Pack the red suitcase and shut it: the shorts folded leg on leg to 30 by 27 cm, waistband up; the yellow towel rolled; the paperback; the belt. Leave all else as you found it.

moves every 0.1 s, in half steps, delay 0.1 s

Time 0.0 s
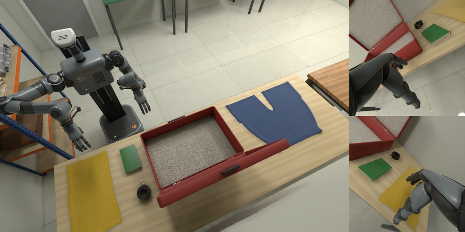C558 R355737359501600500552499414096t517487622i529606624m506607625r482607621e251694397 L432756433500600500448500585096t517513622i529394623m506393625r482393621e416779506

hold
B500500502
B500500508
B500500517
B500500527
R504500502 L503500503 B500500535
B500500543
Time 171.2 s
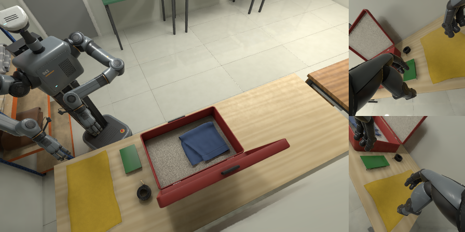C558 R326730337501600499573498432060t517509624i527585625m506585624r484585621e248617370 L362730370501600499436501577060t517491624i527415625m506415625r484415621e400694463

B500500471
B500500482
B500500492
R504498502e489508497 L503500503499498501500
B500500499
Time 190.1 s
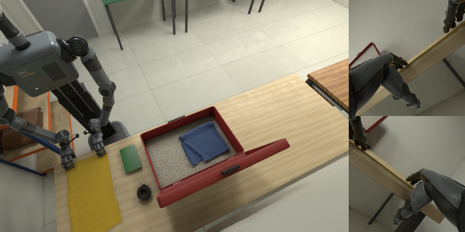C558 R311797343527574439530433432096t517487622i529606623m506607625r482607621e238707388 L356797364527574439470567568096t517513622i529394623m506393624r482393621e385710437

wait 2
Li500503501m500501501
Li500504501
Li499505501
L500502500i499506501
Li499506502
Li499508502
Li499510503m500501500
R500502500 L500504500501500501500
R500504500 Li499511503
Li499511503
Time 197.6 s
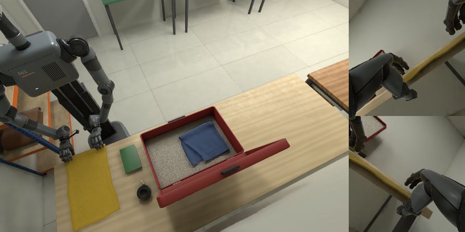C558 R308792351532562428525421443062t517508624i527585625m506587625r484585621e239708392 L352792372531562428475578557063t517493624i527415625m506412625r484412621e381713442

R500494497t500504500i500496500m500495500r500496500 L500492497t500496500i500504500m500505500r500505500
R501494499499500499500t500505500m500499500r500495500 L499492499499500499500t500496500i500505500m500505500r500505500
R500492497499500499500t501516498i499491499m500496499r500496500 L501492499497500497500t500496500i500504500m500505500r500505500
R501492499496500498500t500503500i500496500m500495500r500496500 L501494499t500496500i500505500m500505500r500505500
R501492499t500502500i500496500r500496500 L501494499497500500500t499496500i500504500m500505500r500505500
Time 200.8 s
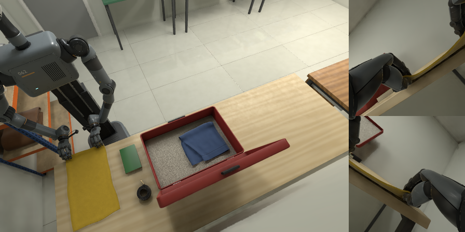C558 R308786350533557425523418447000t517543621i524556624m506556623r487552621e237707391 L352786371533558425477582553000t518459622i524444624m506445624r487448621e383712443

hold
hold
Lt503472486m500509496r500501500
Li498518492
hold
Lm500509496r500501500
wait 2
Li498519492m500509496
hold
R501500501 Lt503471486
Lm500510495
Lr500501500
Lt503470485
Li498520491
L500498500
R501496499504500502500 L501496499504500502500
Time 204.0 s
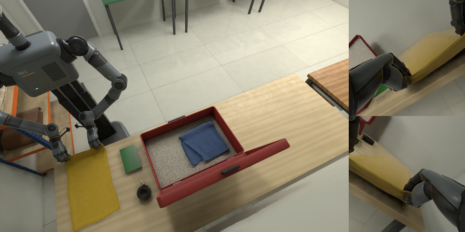C558 R311778344515593465537462415000t517543621i524556624m506556623r487551621e219694387 L355777365515593466463538585000t518460623i524445625m506446624r487451621e408700442

R506490486522500509500 L506490486522500509500
R506490486521500508500 L506492486522500509500
R506492486520500509500 L509494486521500510500
R506496486521500510500 L509494486521500510500e515484483
R506498486522500509500 L507496485521500508500e512484478
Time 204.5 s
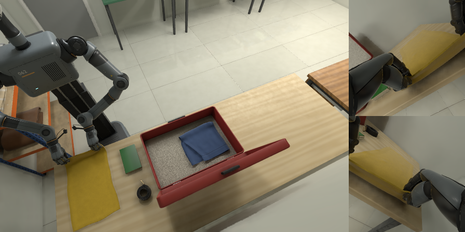C558 R312776341506599487539485409000t517543621i524556624m506556623r487551621e219693383 L357776361506599486460515591000t518460623i524445624m506446624r487451621e412697439

R506498486522500509500 L506498486521500508500e508486479
R506500486521500510500 L506498486521500510500
R506502486521500510500 L506500486521500510500
R505502487521500510500 L506502486522500509500
R507502487521500510500 L507502485522500509500
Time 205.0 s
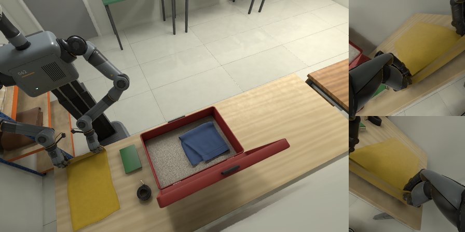C558 R313776338498600505539505408000t517543621i524556624m506556623r487551621e223692374 L358776359498600504460495592000t518460623i524445624m506446624r487451621e413693434

R506504486521500510500 L507502485521500508500
R506504486522500509500 L507504485521500508500
R506504486522500509500e521494458 L507504485521500510500
R506506483521500510500 L506506486521500510500
R506508483521498510500 L506506483521500508500
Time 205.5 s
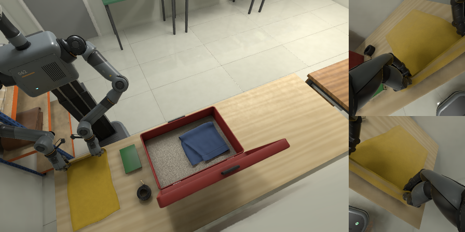C558 R315778334490596525538527411000t517543621i524556624m506556623r487551621e228691364 L360777355489596524462474588000t518461623i524446624m506446624r487451621e413691427

R507508485522498509500 L506508483521500508500e491486464
R507510485522500509500 L507512485521500510500
R506516483520500509500 L509514483521500510500m500509496
R506520483520500509500 L509518483522500509500
R507520485520500509500 L507520485521500508500
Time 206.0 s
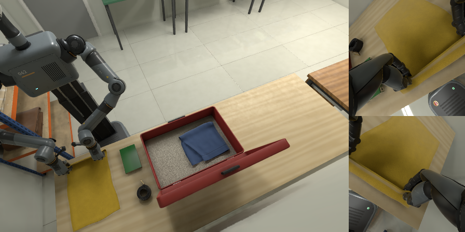C558 R317781330481587545535549420000t517544621i524556624m506556623r487551621e237692356 L362781351481587545465451580000t517461623i524446624m506447624r487451621e409688418

R506516486517500509500 L505518487517500506500
R503512492511500506500 L505512490510500505500
R502506496506500503500 L503506494506500503500m500509496
Ri498481492
R499500501500500500500
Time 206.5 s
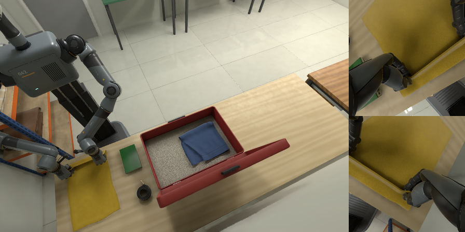C558 R317784328477582553533557425000t517544621i524556624m506556623r487551621e242693353 L362783349477582553468442575000t517461623i524446624m506447624r487451621e404688414

Rm500492497 Lr500501500
Rt504525487
hold
hold
hold
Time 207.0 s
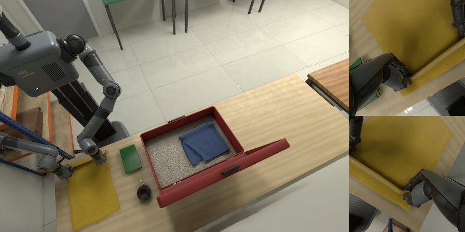C558 R317784329477582553533557425000t517543621i524556625m506556623r487551621e242693353 L362783349477582553467442575000t517461623i524446624m506447624r487452621e405688414

R503500497496500498500 L500500500494500497500
R503500494490500495500t503520491i499484493m500494498r500501500 L500500497490500495500t503474488i499515494m500507497r500498500
R504500496489500494500t501507498i499493497m500498500r500504500 L502500496489498494500t501489496i500505498m500501499r499494500
R504498496489500494500t500494502i500502500m500503501r499508500 L502500496487498495500t500501500i500498500m500497500r499490501
R504498496487500495500t500490502i500504500m500504501r499508500 L502502496487500495500t499506500i501494500m500493500r499492500
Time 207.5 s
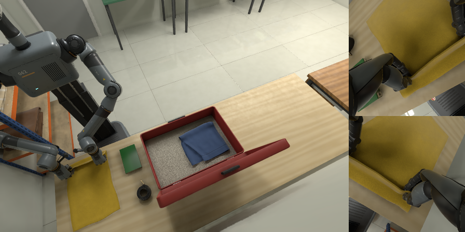C558 R318784327481587545535549420001t517540622i524558625m506557624r487556621e241694355 L363784348480587545465451580001t517462623i524444625m506445624r487444622e406689416

R503500494487500495500r500505500 L500502494487500495500t499504501i500497500m500495501
R503502494486500494500t500490501i500505499m500505500r500505500 L500502494486500494500t499508501i501493500m500492501r499494499
R503502494483500491500t500496500i500502500m500503500r500502500 L502502496485500493500t500504500i500497500m500497500r500496500
R503502494482500492500t500496500i500504500m500504500r500505500 L502500496482500492500t500505500i500495500m500496500r499494500
R503500494482500492500 L502500496482500492500t500501500i500499500m500499500r500498500e507502513
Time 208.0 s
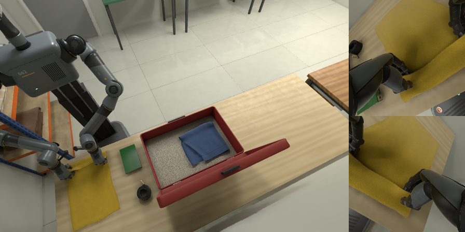C558 R319785325486594532537535414016t517530623i525563625m506563624r486563621e238695358 L363784346486594532462466586016t517470624i525437624m506437625r486437621e407691420

R503502497482500492500t500496500i500505500m500504500r500505500 L502502496482500492500t500504500i500496500m500496500r500495500
R503502497480500491500t500498500i500503500r500502500 L502502496482500492500t500502500i500498500m500498500r500498500
R503502494482500490500t500496500i500504500m500505500r500504500 L502504496482500492500t500505500i500495500m500495500r500495500
R502502493483500491500m500503500r500502500 L503502494482500492500t500502500i500498500m500498500r500498500
R500504494486500494500t500496500i500504500m500504500r500504500 L503502497485500493500t500504500i500496500m500496500r500496500
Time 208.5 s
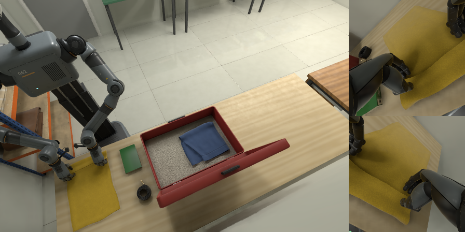C558 R320785323493598516540518410026t517526623i525568625m506569624r486568621e235696364 L364785344493599516460483590025t516474624i525433624m506432625r486432621e407693423

R502502496486502494500m500502500 L503502497487500493500t500502500i500498500m500498500r500498500
R501502499487502495500t500497500i500503500m500503500r500503500e494504511 L501504499489500494500t500504500i500496500m500496500r500496500
R501502499489500494500t500497500r500502500 L501502499489500497500t500502500i500498500m500498500r500498500
R500502497489500494500t500497500i500502500m500502500r500502500 L501502499489500497500t500504500i500497500m500497500r500497500
R501500499490500495500r500502500 L500502497490500495500
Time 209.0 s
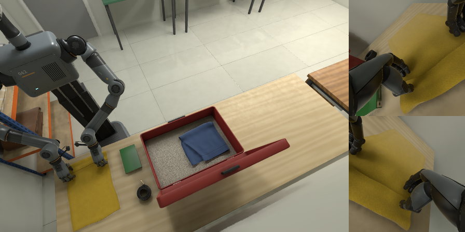C558 R321786322498600507540507409034t517522623i526572625m506572624r485572621e234698367 L365785343497600506460493591032t516478624i526429625m506428625r485428621e407695426

R501500499493500498500m500501500 L500502500493500496500
Lt501501500
hold
hold
R500502500 L500502500
R499506501 L500504500
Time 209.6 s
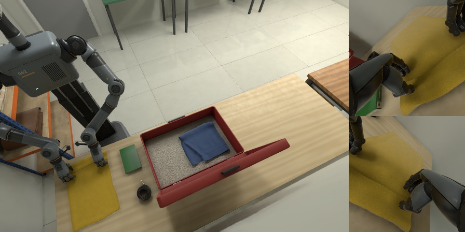C558 R321786322498600504540504408035t517521623i526573625m506573624r485573621e234698368 L365786343499600503460497591036t517479624i526427625m506427625r485427621e406696427

R500506500 L500506500
R500506500 L500506500
hold
hold
L500502500i500499500
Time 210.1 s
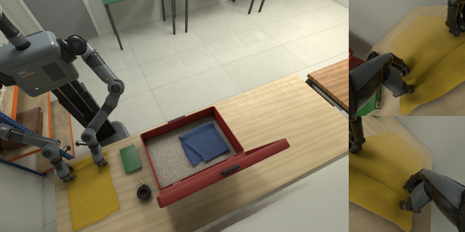C558 R321787322498600503540504408035t517521623i526573625m506573624r485573621e234699369 L365786343499600503460497591036t517480624i526427624m506427625r485427621e406696427

hold
Ri500501500
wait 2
R498502504t499499500 L497502503
R495502510t499499500 L495502510i500499501m500499500
R493502515t499499501 L493502515
R492502518 L492502518
R492502518 L492504518t500502500i500501500
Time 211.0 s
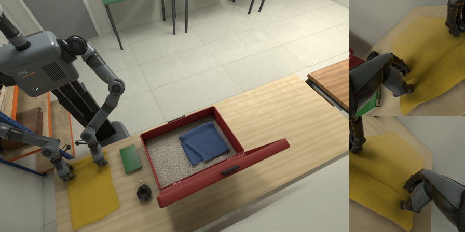C558 R320787324498600503540504408035t516521624i526573625m506573624r485573621e233699370 L364786345499600503460497591036t517478623i526426625m506426625r485427621e406697428

R491502517 L492504518m500501500
R491502517t500498500 L492502518
R493502515 L492502518i500501499
R491502517 L491504517t500502500
R491502517t501497500 L492504518
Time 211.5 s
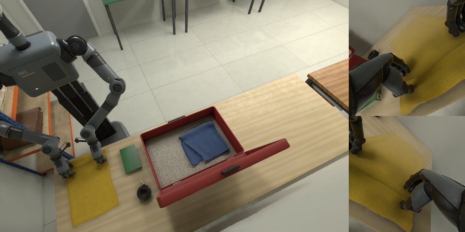C558 R318787329498600504540504408035t516521624i526573625m506573624r485573621e230698373 L362786350499600503460497591035t517479623i526427624m506427625r485427621e407697431

R491502517 L492502518
R492502518 L492502518t500502501
R492502518i500499500 L492504518
R493502515 L492504518
R493502515 L492502518
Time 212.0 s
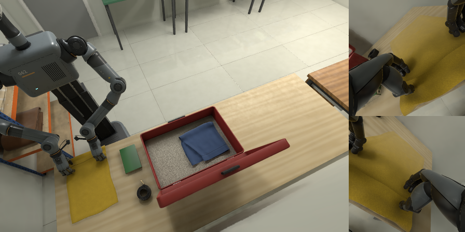C558 R316787333498600504540504408036t517520624i526573625m506573624r485573621e228698375 L360786354499600503460497591035t517479624i526427624m506427625r485427621e407698433

R491502517 L492502518t499503500
R491502517 L492504518
R494502517 L492504518
R494502517i500501500 L492502518
R494502517 L492502518t500502500
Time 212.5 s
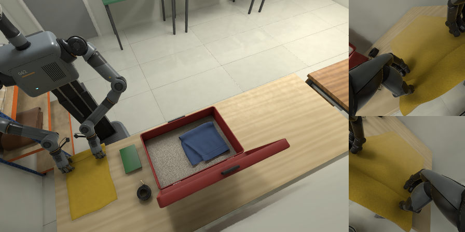C558 R314787337498600503540504408036t517520624i526573625m506573624r485573621e227697378 L358786358499600503460497591036t516480624i526427624m506427625r485427621e408699436

R494502514t499499500 L495504515
Lt501502500
hold
hold
R499490501494500497500t500497500i500501500m500502500r500501500 L498492504496500498500t500503501i500498501m500498500r500498500
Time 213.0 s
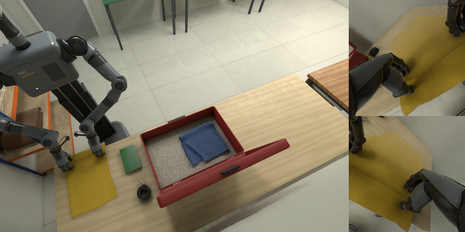C558 R314787339498600503540504408036t517520624i526573625m506573624r485573621e226697379 L358786359499600502460497592036t517480623i526427624m506427625r485427621e408699437

R497478503489500494500t500495500i500503500m500504500r500503500 L497480506490500495500t500505501i500496501m500496500r500497500
R497472506486500494500t500495500m500503500 L494474506487500495500t500505500i500497500m500497500
R497470506485500493500t500497500i500503500m500503500r500503500 L496474507487500495500t500502500m500498500r500498500
R494478511483500491500r500502500 L494482514483502494500i500498500m500498500r500498500
R491490520480500491500t500499500i500503500m500503500r500503500 L491490520480502491500t500501500i500497500m500497500r500497500e498504518
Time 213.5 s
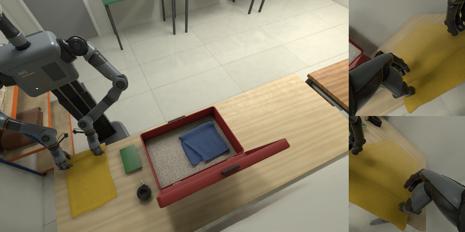C558 R312780340505599489540488409045t517515623i526577625m506578624r485577621e222695385 L356780361504599489461512591045t517485624i526423625m506423625r485423621e409700441

R489494524476500489500t500498500 L488494525478500491500r500497500e494508517
R489494527476500489500i500502500m500502500r500503500 L488494525476500489500e492510518
R488494525476500489500t500497500i500503500m500502500r500503500 L488496528476500489500t500503500i500497500m500497500r500497500e490512518
R489494524478500491500m500502500 L489496527478500491500t500502500i500498500m500498500
R489496524479500490500t500497500i500503500m500503500r500503500 L491496525479500490500t500504500i500497500m500497500r500497500
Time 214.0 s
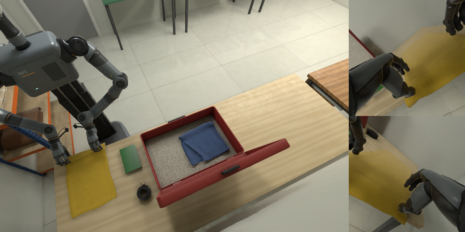C558 R310778346513595470538468413051t516513624i527581625m506581625r484581621e219694393 L354778367513595470462532587051t517487624i527419625m506419625r484419621e407702446

R489498527478500488500 L489496524479500490500t500502500
R489506524476500489500t500498500i500502500m500502500r500502500 L489504524478500491500t500503500i500498500m500498500r500498500
R489514524476500489500t500498500i500502500m500502500r500502500 L488514525476500489500i500498500m500498500r500498500
R489518524476500489500 L489520524476500489500i500498500m500498500
R488518522476500489500t500498500i500502500m500502500r500502500 L489520524476500489500t500502500i500498500m500498500r500498500
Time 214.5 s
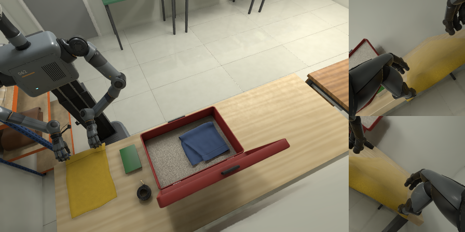C558 R307781353523583449533444424058t516510624i527584625m506584624r484584621e220696396 L351780373522583449467555576058t516490624i527416625m506416625r484416621e401706449

R491518522476500489500i500501500r500501500 L491518522476500489500
R491520520476500489500t501500500m500501500 L490518521476500489500t501500500
R495524513480500491500m500499500 L495522513480500491500
R499526501485500493500t500501500i500499500m500499500r500499500 L500526503483500494500t500499500i500501500m500501500r500501500
R500526497487502495500 L500528497486500494500t500496500i500503500m500502500
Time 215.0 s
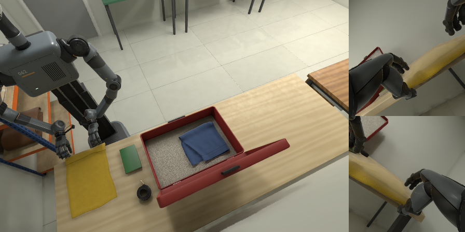C558 R306786355529569434528428436058t517509624i527584625m506584624r484585621e228702397 L350786376528570434472572564058t517491624i527416625m506416625r484415621e391711450

R502526496487502495500r500498500 L500526497487500495500t500499500i500502500r500502500
R500526497486500494500t500505500i500498500m500499500 L503526497487500495500t500496500i500502500
R501524499486500494500t500501500i500499500m500500501 L501524499489500494500t500501500i500499500
R503514500m500499500 L501514499493500496500
Li500499500
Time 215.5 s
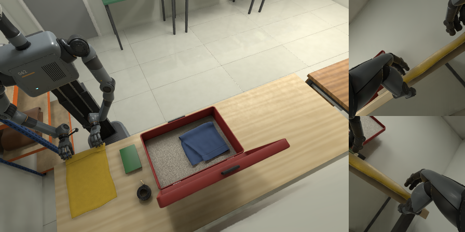C558 R307791355532561428524421444055t517511624i527583625m506584625r484583621e237708397 L350791375531562428476579556056t517489624i527417625m506417625r484417621e381714448

hold
hold
R500500497499500499500t500502500i500497500m500497500r500498500 L502498496499500499500t500498500i500503500m500502500r500502500
R503498492t501506500m500498500r500495500 L505498490t500496500i500502500m500501500r500505500
R505498487497500500500t500502500i500498500m500498500r500498500 L505496487497498500500t501485498i499508499m500504499
R505498487497500500500t500504500i500495500m500495500r500495500 L506496489496498498500t500497500i500504500m500505500r500504500
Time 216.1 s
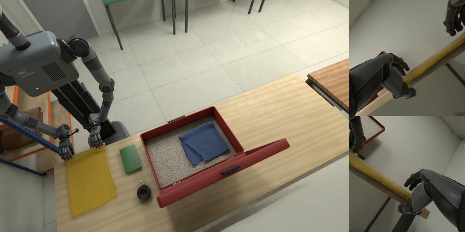C558 R307791354532561427524420444050t517514624i527580625m506581625r484580621e238708396 L351790374532561427476579556052t517487624i527419625m506418625r484420621e380714447

R505496490496500498500t500503500 L506496489496500498500t500498500i500504500m500505500r500503500
R505496490t500504500i500495500m500495500r500495500 L506498489496500498500t499499500i500504500m500504500r500505500
R505498490497500500500t500504500i500496500m500496500r500496500 L505498487t499500500i500501500m500502500
R505498490497500500500t500504500i500495500m500495500r500495500 L505496490499500499500t500492499i500504500m500502500r500505500
R502496493t500504500m500496500 L504496493499500499500t500499500i500502500r500502500
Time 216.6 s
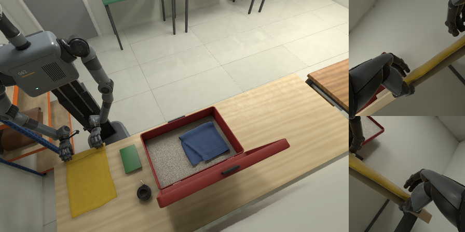C558 R308790351532558425523419447039t517519624i526574625m506574625r485574621e239709395 L352789371533558425476581553040t516481623i526425625m506424624r485426621e379714446

R500496497t500504500i500495500m500495500r500495500 L501496499t500496500i500505500m500505500r500505500
R499496501t500504500 L500496500t500497500i500505500
R499496501t500504500i500495500m500495500r500495500 L500496500m500505500r500505500
R500494500t500504500 L500496500t500497500i500504500m500505500
Rt500505500i500495500m500495500r500495500 L499496501t500497500i500504500m500505500r500504500
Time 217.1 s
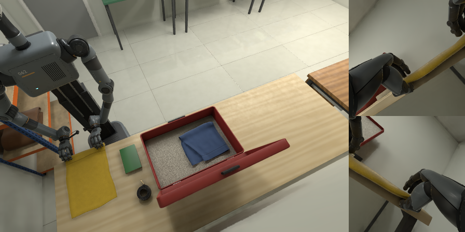C558 R308789350532558425523418447026t517525624i525567625m506567625r486567621e238708395 L353788371533558425477582553027t517475623i525432625m506431624r486433621e380713445

R500496500t500505500 L499496501t500497500i500504500m500505500
R499496501t500505500i500496500m500496500r500496500 L500496500t500496500i500505500m500505500r500505500
R499496501i500499500m500499500r500497500 L500496500m500504500
Rt501513496i499492498m500496499r501494500 L501496501t500496500i500505500m500505500r500504500
R500498500t502525491i499485495m500492497r501494500 Lt500496500
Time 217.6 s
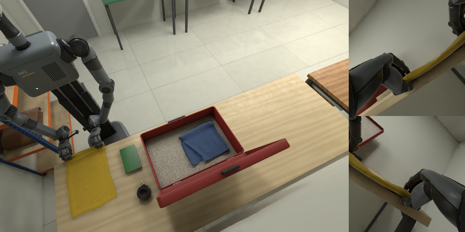C558 R308788350532558425523418447016t517530624i525563625m506563625r486562621e237708395 L352787371533558425477582553018t517472623i525437625m506437625r486438621e381713446

R500496500t503531486i498481493m500490496 L500498500t500495500i500505500m500505500r500504500
Rt503525488m500491496r500497500 L500498500t500494500
R499498501 Lt500493500i499506500m500506500r500505500
Rt503525489i499485494m500491497r500498500 L501498501t500497499i499507499m500507499r501506500
R500498500i499484494m500490497 L500496503i499508499m500507499r501506500
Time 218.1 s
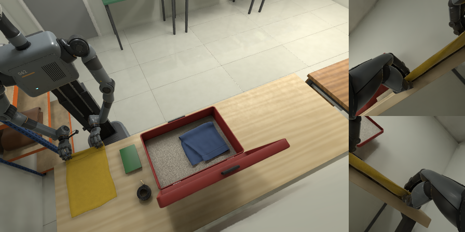C558 R308787350533558425523418447004t517539621i525558624m506560624r487556621e237708395 L352787371533558425477582553012t517470625i524442626m506441626r487444621e382713446

Rt503525488i499483493r500498500 Li499508499m500503499r501506499
Rt503526488m500489496r500498499 L500500500i499508499r501506499
Ri499482493r500498499 Lt500488498m500505498
Lt502475493i499513495m500509496
Rt504527487m500489495r500498500 Lt504463486i498519491m500512494
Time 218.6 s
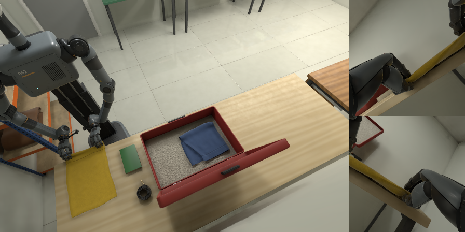C558 R308787350532558425523418447003t517539622i524557624m506559625r487554621e237708395 L352786371533557425477582553011t517473625i524447626m506444626r487452621e382713446

Lt504461483i498522489m500514493
Rm500489495
hold
Ri499482492
R500496497504500502500 L501498499504500502500
R502492496510500505500 L503494497510500505500t503466484e526492495
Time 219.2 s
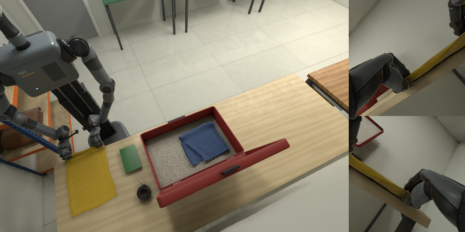C558 R308787350532558425523419447003t517538622i524557624m506559624r487553621e236707395 L352786371533558425477582553003t518466624i524447626m506447625r487452621e383713446

R503488494517500506500 L503490494515500507500i498523489
R502486493520500509500 L504488493520500509500m500512494
R504486493522498509500 L506486492521500508500
R504484493522498509500 L505486490521500508500
R503486492522500509500 L503486492522500509500t503465484
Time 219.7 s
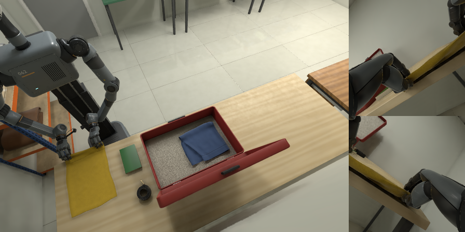C558 R309784349528572436529430434003t517538622i524557624m506559624r487553621e227702394 L353784369528571436472570565003t518467624i524447625m506447625r487452621e393709446

R505486490522500509500m500489496 L505486490522500509500
R505488490521500510500 L505488490521500510500
R505488490521500510500 L505490490521500510500i498523490
R505488490522500509500t504529486r500499500 L505490490522500509500
R503490492522500509500i499482492 L505490490522500509500e526486495
